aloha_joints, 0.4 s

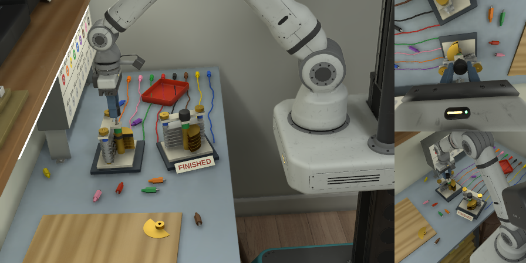R joints 8 34 97 0 48 -5, 616 -77 168, 1 0 -100, 5 100 0, 31. Torso joints 490. Base. Camera 374 1312 924, 1 -85 -52, -100 3 -6
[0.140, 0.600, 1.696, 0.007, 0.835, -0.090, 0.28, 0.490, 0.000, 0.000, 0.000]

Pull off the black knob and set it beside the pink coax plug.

[-0.001, 0.609, 1.674, -0.004, 0.849, 0.530, 0.00, 0.490, 0.000, 0.000, 0.000]
